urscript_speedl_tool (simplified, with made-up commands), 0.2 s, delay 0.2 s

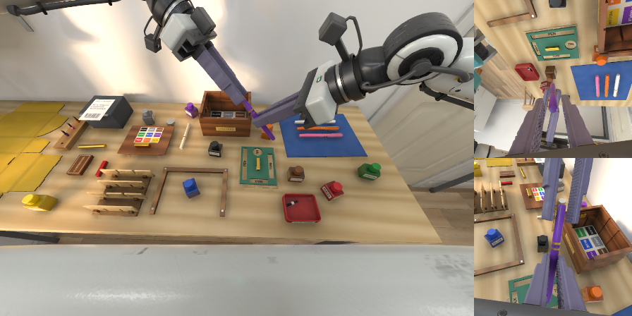R 58 271 300, -64 71 30, 43 0 90, 12. L 4 221 325, 65 70 -30, 18 24 95, 29. Base. Head 0 56. Camera 453, 0 83 56, 100 0 0

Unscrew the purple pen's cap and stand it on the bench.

right: speedl(in_tool([0.000, 0.000, 0.000, 0.00, 0.00, 0.00]), a=5)
right: rq_move(255)
left: speedl(in_tool([0.002, 0.001, 0.001, 0.01, 0.00, 2.09]), a=5)
left: rq_move(197)
set_base([0.000, 0.000, 0.00])
set_head([0.00, 0.00])
